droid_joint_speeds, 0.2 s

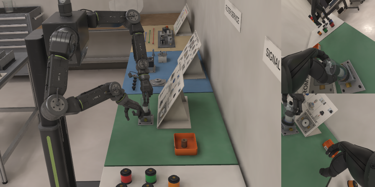R joints -10 50 -26 130 16 -60 35, 370 -204 181, 0 0 -100, 96 26 0, 44, tips 13 11 104, 20 68 105, 5 68 105, -9 34 56, -18 33 50. L joints 88 28 -143 99 -10 -1 86, 419 82 134, 1 0 -100, -22 98 0, 45, tips 12 -9 105, 20 -67 105, 4 -67 105, -8 -36 47, -18 -35 43. Torso joints 919. Base. Camera 482 -1682 1002, -4 90 -42, 100 3 -5

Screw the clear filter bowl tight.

[0.00, 0.00, 0.00, 0.00, -0.01, 0.00, 0.00, 0.46, 0.000, 0.000, 0.000, 0.000, 0.000, 0.000, 0.000, 0.000, 0.000, 0.000, 0.000, 0.000, 0.000, 0.000, 0.000, -0.20, -0.26, 0.35, -0.81, -0.92, 1.76, -0.69, 0.63, -0.005, 0.011, 0.001, 0.000, -0.012, 0.001, 0.004, -0.008, 0.004, 0.000, 0.000, 0.000, 0.000, 0.000, 0.000, 0.001, 0.000, 0.000, 0.00]
